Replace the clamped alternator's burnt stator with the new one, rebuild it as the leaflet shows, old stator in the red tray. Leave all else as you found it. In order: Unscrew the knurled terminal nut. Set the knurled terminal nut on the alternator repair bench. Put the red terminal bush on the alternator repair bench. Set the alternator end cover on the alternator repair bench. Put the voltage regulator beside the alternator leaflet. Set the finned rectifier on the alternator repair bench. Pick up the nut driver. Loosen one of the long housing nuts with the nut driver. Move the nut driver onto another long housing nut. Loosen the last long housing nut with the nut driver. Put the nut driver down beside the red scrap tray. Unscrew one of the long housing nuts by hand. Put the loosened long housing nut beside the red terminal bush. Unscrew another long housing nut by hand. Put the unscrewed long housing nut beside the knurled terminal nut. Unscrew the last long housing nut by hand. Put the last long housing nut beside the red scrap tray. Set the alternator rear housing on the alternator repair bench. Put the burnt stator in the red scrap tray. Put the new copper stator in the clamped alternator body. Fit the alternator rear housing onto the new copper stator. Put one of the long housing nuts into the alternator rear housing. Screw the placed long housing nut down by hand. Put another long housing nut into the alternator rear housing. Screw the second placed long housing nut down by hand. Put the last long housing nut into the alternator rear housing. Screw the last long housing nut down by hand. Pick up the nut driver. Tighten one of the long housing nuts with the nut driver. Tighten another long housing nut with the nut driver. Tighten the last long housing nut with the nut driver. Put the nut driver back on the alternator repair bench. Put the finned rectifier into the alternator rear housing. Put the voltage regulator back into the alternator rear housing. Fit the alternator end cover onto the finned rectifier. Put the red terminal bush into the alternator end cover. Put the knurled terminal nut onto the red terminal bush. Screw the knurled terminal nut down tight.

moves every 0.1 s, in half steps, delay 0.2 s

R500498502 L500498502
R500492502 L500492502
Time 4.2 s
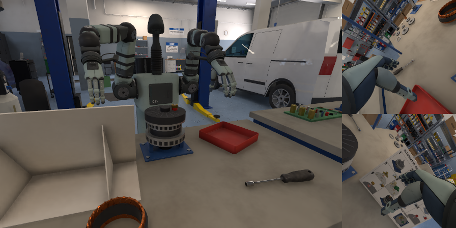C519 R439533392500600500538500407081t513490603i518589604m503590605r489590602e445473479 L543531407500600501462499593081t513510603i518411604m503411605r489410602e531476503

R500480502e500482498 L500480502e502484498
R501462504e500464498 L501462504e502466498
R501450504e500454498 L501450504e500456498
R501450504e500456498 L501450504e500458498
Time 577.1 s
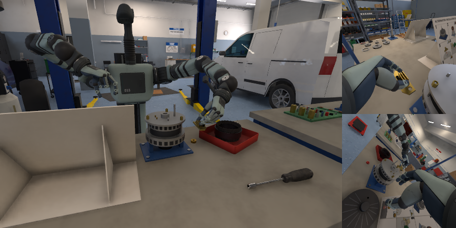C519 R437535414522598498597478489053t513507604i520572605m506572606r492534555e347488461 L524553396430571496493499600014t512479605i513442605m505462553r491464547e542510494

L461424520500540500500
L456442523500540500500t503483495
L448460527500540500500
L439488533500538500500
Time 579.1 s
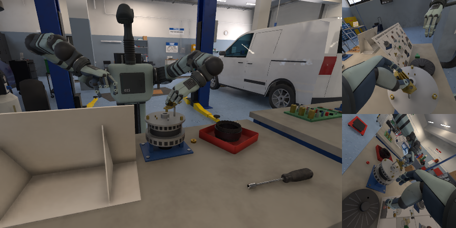C519 R437535414522598498597478489053t513507604i520572605m506572606r492534555e347488461 L498541410448578536558500582014t515478605i513442605m505462553r491464547e531504486

hold
Lt494486496
hold
L501508504
L501516504
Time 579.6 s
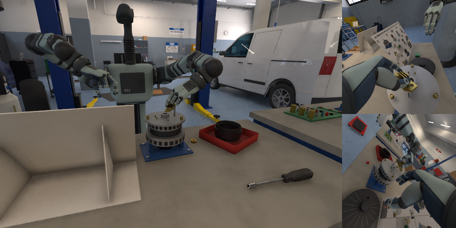C519 R437535414522598498597478489053t513507604i520572605m506572606r492534555e347488461 L498543409449578536558500581013t518477604i513441606m505462553r491464547e531504486

L501524504
L499532506t492487497
L499538506t489489497
L501532504t497492498
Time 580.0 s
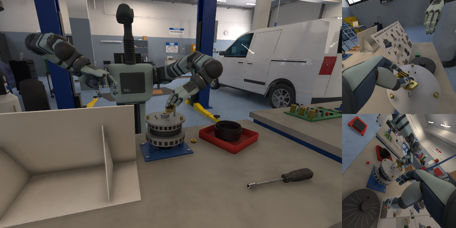C519 R437535414522598498597478489053t513507604i520572605m506572606r492534555e347488461 L498545409449578536558500582011t521475603i512439606m505462553r491464546e531505486

L503530504t499497499i500505499
L505536503t497497499i500505499
L507536503t496498499i501507498
L509532504t494497500i501508498
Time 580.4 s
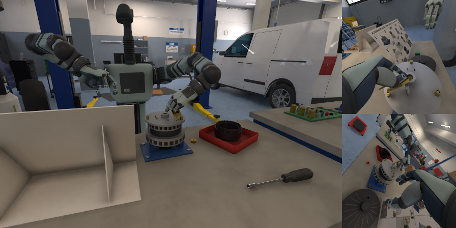C519 R436535414522598497597478489053t513507604i520572605m506572606r492534555e347488461 L497549410449578536558500581000t520462600i514454603m505463553r491464546e531506485

Lr500500501
Lt493497499i501507497
Lt492495499i501508497
L504502501500500500500
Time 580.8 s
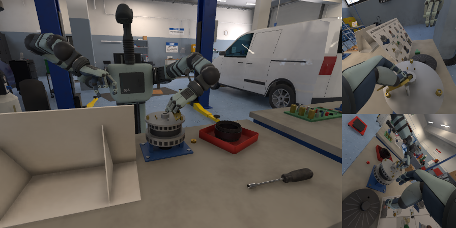C519 R436535414522598497597478489053t513507604i520572605m506572606r492534555e347488461 L497551409451580535559500581000t522461601i514457603m505463553r492464545e531507485

Lt492495499
L504502501t493494498i502508497
Li501508497
Lt494495497
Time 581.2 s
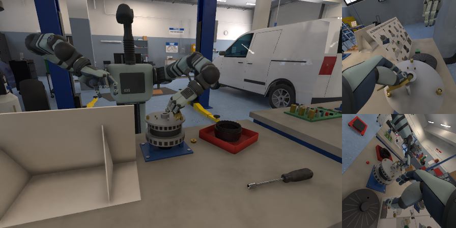C519 R437535414522598498597478489053t513507604i520572605m506572606r492534555e348488461 L497550409452580535559500581000t521462602i514458603m505463553r492463546e530506485

Lt494501500i500504499m500499499r500500499
L501500504t494504501i499500500r500501500
L500496502t494505501m500500501r500501501
L500492502t494505501i499499500m500501502r500501502
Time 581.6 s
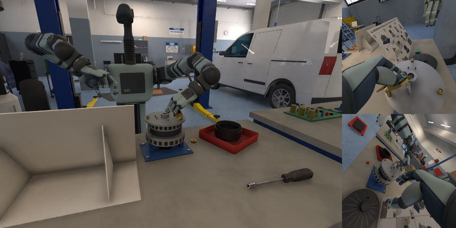C519 R437535414522598498597478489053t513507604i520572605m506572606r492534555e347488461 L497551409451580535559500581000t520461601i514456604m505462552r492463546e531506485

L500488500t495505501m500501503r500501503
L500484498t497503501m500501503
L497476496t499498500i500504499m500500503r500500502
L494468493t500491497i501509496m500500501
